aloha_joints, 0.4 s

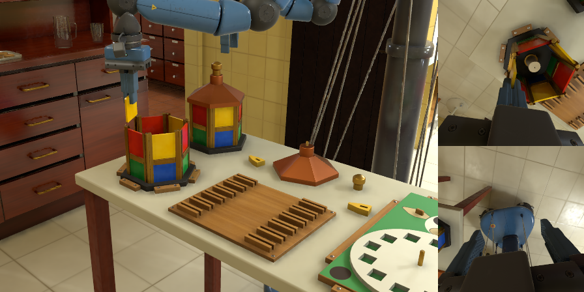R joints -17 7 107 0 -114 17, 449 -105 205, 0 0 -100, 0 -100 0, 94. L joints 34 28 74 0 -102 -118, 510 508 189, 0 -1 -100, -99 -11 0, 3. Torso joints 830. Base. Camera -34 1514 526, 28 -88 -38, -95 -31 1
[0.599, 0.484, 1.296, 0.004, -1.783, -2.055, 0.03, -0.292, 0.121, 1.875, 0.000, -1.997, 0.292, 1.00, 0.830, 0.000, 0.000, 0.000]

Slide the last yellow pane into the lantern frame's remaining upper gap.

[0.599, 0.480, 1.211, 0.005, -1.693, -2.056, 0.00, -0.293, 0.122, 1.875, 0.000, -1.997, 0.293, 1.00, 0.830, 0.000, 0.000, 0.000]
